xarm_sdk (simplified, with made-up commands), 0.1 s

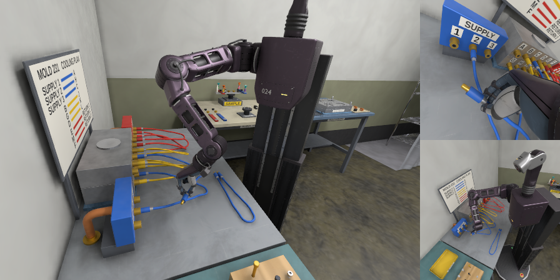R 414 -144 105, 4 11 -99, 30 -95 -9, 3, tips 12 29 104, 21 45 105, 6 44 105, -8 33 50, -18 33 45. Base. Camera 821 199 572, -75 -49 -44, -57 82 7
arm.set_servo_cartesian([414.3, -144.0, 105.2, -174.6, -4.2, 17.4])
arm.set_gripper_position(28)
arm.move_thumb(11.8, 29.2, 104.1)
arm.move_index(21.5, 44.8, 105.4)
arm.move_middle(6.4, 44.0, 104.9)
arm.move_ring(-8.1, 33.2, 49.7)
arm.move_little(-17.7, 33.0, 44.8)
base.move(0.0, 0.0, 0.0)

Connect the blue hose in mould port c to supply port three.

arm.set_servo_cartesian([430.0, -169.6, 108.6, -174.1, -3.6, 1.9])
arm.set_gripper_position(0)
arm.move_thumb(15.2, 52.1, 94.2)
arm.move_index(17.0, 32.2, 99.6)
arm.move_middle(4.5, 32.9, 98.8)
arm.move_ring(-8.2, 34.3, 48.1)
arm.move_little(-17.5, 33.8, 43.6)
